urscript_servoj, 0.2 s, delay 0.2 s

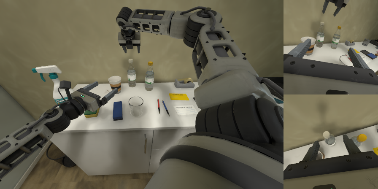R joints 126 53 -123 73 -108 76 68, 584 -499 289, 43 -51 -74, -76 -65 0, 70. L joints 68 8 -83 82 -29 2 -84, 483 -229 194, 26 -97 0, -97 -26 -1, 110. Torso joints 408. Camera 99 -63 445, 54 -58 -61, -73 -68 0
servoj([2.2060, 0.9192, -2.1445, 1.2768, -1.8789, 1.3328, 1.1885]) # right
rq_move(92) # right
servoj([1.1786, 0.1318, -1.4491, 1.4259, -0.5013, 0.0417, -1.4707]) # left
rq_move(0) # left
set_torso([0.408])

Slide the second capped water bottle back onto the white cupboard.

servoj([2.3034, 1.0421, -2.1455, 1.5633, -1.9311, 1.4595, 1.3107]) # right
servoj([1.1790, 0.1315, -1.4499, 1.4259, -0.5010, 0.0406, -1.4702]) # left
